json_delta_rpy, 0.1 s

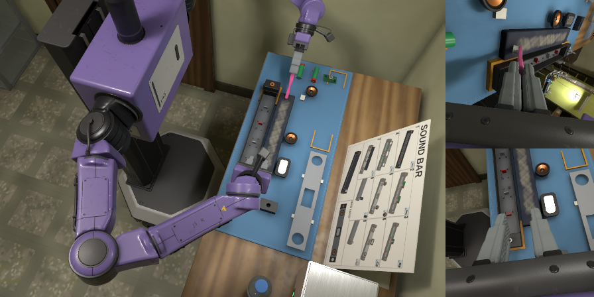R 426 -130 195, 0 72 -69, 100 0 0, 30. L 442 288 102, 0 -76 -64, 0 -64 76, 6. Base. Camera 486 -544 1160, -16 40 -90, 95 31 -2

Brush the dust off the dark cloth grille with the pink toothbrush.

{"left": {"position": {"x": -0.2, "y": 0.0, "z": 0.3}, "grip": 0.00}}
